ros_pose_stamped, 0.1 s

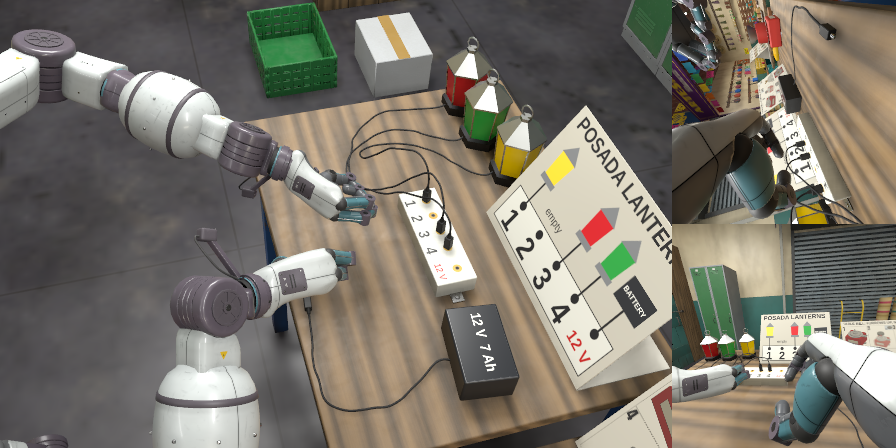R 669 13 194, 38 53 -76, 92 -28 26, 21, tips 24 26 133, 26 82 135, 9 54 93. L 830 193 124, 91 9 -39, -13 99 -6, 12, tips 24 -36 133, 26 -81 135, 9 -54 93. Base. Camera 438 -675 1164, 23 60 -76, 94 -34 1
right_pose: {position: {x: 0.6685, y: 0.0134, z: 0.1937}, orientation: {x: -0.728, y: -0.591, z: -0.334, w: 0.093}}
right_gripper: {position: 0.0214}
right_thumb: {thumb_x: 0.0241, thumb_y: 0.0264, thumb_z: 0.1334}
right_index: {index_x: 0.0257, index_y: 0.0818, index_z: 0.1351}
right_middle: {middle_x: 0.0085, middle_y: 0.0544, middle_z: 0.0931}
left_pose: {position: {x: 0.8302, y: 0.1926, z: 0.1238}, orientation: {x: -0.070, y: 0.832, z: 0.009, w: 0.551}}
left_gripper: {position: 0.0119}
left_thumb: {thumb_x: 0.0243, thumb_y: -0.0355, thumb_z: 0.1333}
left_index: {index_x: 0.0259, index_y: -0.0812, index_z: 0.1353}
left_middle: {middle_x: 0.0088, middle_y: -0.0544, middle_z: 0.0926}
base: {forward: 0.0000, left: 0.0000, turn_left: 0.000}

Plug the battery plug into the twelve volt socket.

right_pose: {position: {x: 0.6657, y: 0.0222, z: 0.1416}, orientation: {x: -0.738, y: -0.613, z: -0.264, w: 0.100}}
right_gripper: {position: 0.0177}
right_thumb: {thumb_x: 0.0241, thumb_y: 0.0314, thumb_z: 0.1332}
right_index: {index_x: 0.0255, index_y: 0.0822, index_z: 0.1353}
right_middle: {middle_x: 0.0085, middle_y: 0.0547, middle_z: 0.0934}
left_pose: {position: {x: 0.8264, y: 0.2040, z: 0.1249}, orientation: {x: -0.021, y: 0.840, z: -0.003, w: 0.543}}
left_gripper: {position: 0.0118}
left_thumb: {thumb_x: 0.0242, thumb_y: -0.0350, thumb_z: 0.1333}
left_index: {index_x: 0.0260, index_y: -0.0815, index_z: 0.1354}
left_middle: {middle_x: 0.0088, middle_y: -0.0547, middle_z: 0.0923}
base: {forward: -0.0001, left: 0.0001, turn_left: 0.000}
